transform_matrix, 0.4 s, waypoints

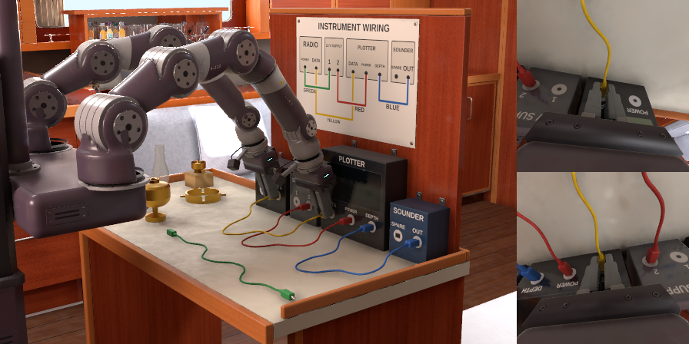R 631 -117 900, 34 0 -94, -1 100 0, 13. L 628 98 903, 34 0 -94, 0 100 0, 13. Base. Camera -491 -1437 1398, 56 80 -23, 82 -58 -1
right matrix: -0.940 -0.005 0.341 0.631 -0.005 1.000 0.002 -0.117 -0.341 0.001 -0.940 0.900; gripper: 0.013
left matrix: -0.940 -0.001 0.342 0.628 0.000 1.000 0.002 0.098 -0.342 0.002 -0.940 0.903; gripper: 0.013
base: 0.000 0.000 0.000

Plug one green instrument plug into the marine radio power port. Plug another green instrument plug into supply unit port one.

right matrix: -0.940 -0.011 0.340 0.629 -0.011 1.000 0.000 -0.118 -0.340 -0.004 -0.940 0.906; gripper: 0.025
left matrix: -0.939 0.000 0.343 0.627 0.002 1.000 0.004 0.097 -0.343 0.005 -0.939 0.909; gripper: 0.025
base: -0.001 0.000 0.001
